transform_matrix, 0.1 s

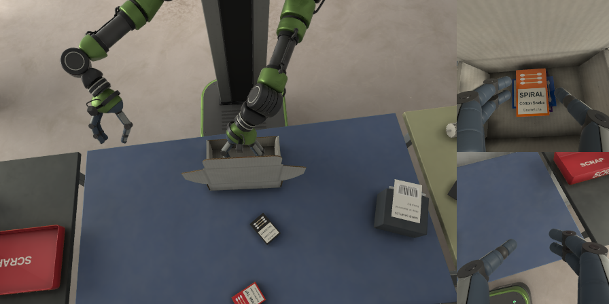R 451 -395 154, 65 -8 -76, -13 -99 -1, 49, tips 0 -33 145, 12 33 147, -12 33 146. L 531 1 74, 53 1 -85, -14 -98 -10, 66, tips 0 42 145, 12 -40 147, -12 -41 146. Base. Camera 868 18 1016, -37 -6 -92, 2 100 -8
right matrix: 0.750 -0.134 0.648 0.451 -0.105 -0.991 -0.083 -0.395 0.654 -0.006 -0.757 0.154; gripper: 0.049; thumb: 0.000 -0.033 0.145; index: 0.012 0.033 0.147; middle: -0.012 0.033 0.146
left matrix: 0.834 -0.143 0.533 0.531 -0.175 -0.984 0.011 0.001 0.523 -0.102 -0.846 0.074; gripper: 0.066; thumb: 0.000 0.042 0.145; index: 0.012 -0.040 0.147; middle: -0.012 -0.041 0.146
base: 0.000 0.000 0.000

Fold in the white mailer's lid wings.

right matrix: 0.724 0.058 0.688 0.480 0.030 -0.998 0.053 -0.338 0.690 -0.017 -0.724 0.162; gripper: 0.040; thumb: 0.000 -0.030 0.144; index: 0.012 0.030 0.146; middle: -0.012 0.031 0.146
left matrix: 0.812 -0.183 0.554 0.512 -0.196 -0.980 -0.037 0.024 0.549 -0.079 -0.832 0.116; gripper: 0.042; thumb: 0.000 0.030 0.145; index: 0.012 -0.029 0.147; middle: -0.012 -0.029 0.146
